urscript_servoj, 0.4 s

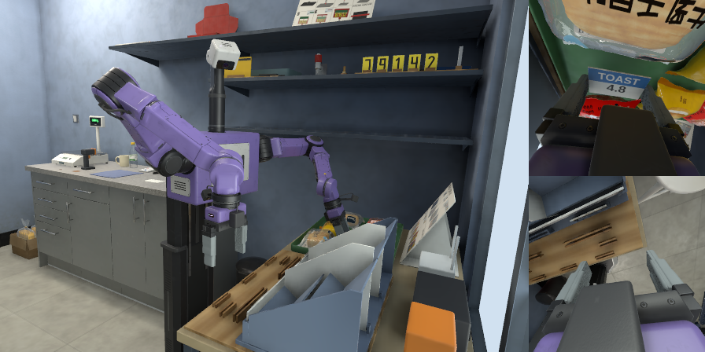R joints 160 44 6 119 -38 -65 46, 432 -328 1031, 0 0 -100, 0 -100 0, 94. L joints 106 75 49 127 -109 -72 -79, 459 317 908, 39 12 -91, -28 96 1, 89. Torso joints 809. Base. Camera 964 -866 1359, -61 78 -17, 78 62 3
servoj([2.7965, 0.7696, 0.1049, 2.0718, -0.6637, -1.1416, 0.8103]) # right
rq_move(0) # right
servoj([1.8587, 1.3007, 0.8478, 2.2130, -1.8972, -1.2519, -1.3841]) # left
rq_move(13) # left
set_torso([0.809])
set_base([0.000, 0.000, 0.0000])

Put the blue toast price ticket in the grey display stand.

servoj([2.7953, 0.7696, 0.1050, 2.0717, -0.6647, -1.1405, 0.8103]) # right
servoj([2.0389, 1.2835, 0.9743, 2.1182, -1.2638, -1.5401, -1.5772]) # left
rq_move(38) # left
set_base([0.000, 0.000, 0.0006])
